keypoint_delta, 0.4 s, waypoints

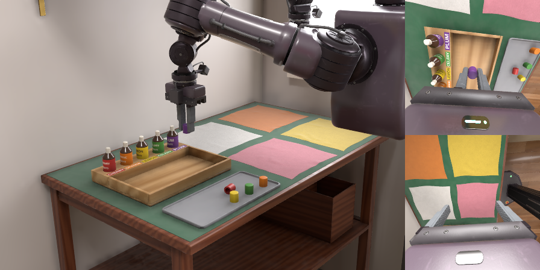R 281 336 1608, 0 100 0, 75 0 -66, 110. L -56 463 1413, 0 100 0, 74 -1 -67, 21. Base. Camera 598, -1 33 95, 100 3 0

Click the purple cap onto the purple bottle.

L477493577494501508508500495 B500500500
